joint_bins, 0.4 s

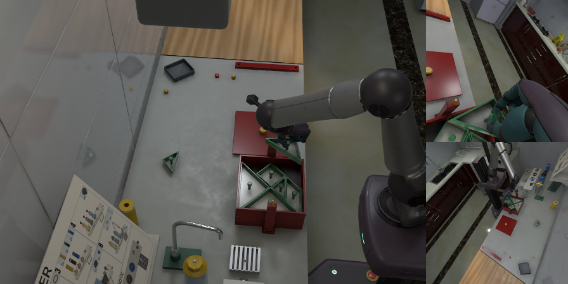R joints -7 25 -30 111 -24 64 127, 357 -213 233, 0 0 -100, -72 -70 0, 3, tips 16 34 124, 16 59 126, 7 45 62, -10 43 55, -22 42 51. Torso joints 745. Base. Camera 482 761 1363, 7 -64 -76, -99 -10 0

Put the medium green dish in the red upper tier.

136 162 132 135 143 95 143 0 128 128 128 128 128 128 128 128 128 128 128 128 128 128 128 128 128 128 128
